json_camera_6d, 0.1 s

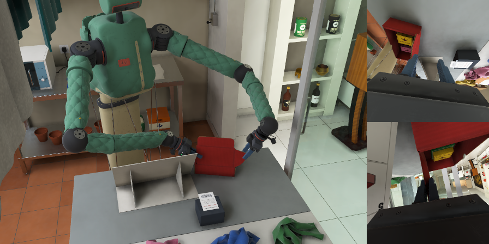R 93 184 1941, 87 46 18, 13 -56 82, 7. L 320 163 1828, -45 70 55, -13 56 -82, 50. Base. Camera 2138, -2 -83 -55
{"right": {"position": [0.093, 0.184, 1.941], "rotation": [-0.472, 0.688, 0.551, 0.131, -0.564, 0.816], "gripper": 0.007}, "left": {"position": [0.320, 0.163, 1.828], "rotation": [0.881, 0.444, 0.164, -0.132, 0.562, -0.816], "gripper": 0.050}, "base": [0.000, 0.000, 0.000]}

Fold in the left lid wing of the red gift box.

{"right": {"position": [0.093, 0.187, 1.942], "rotation": [-0.481, 0.681, 0.552, 0.135, -0.565, 0.814], "gripper": 0.000}, "left": {"position": [0.324, 0.189, 1.839], "rotation": [0.905, 0.403, 0.133, -0.132, 0.564, -0.815], "gripper": 0.050}, "base": [0.000, 0.000, 0.000]}
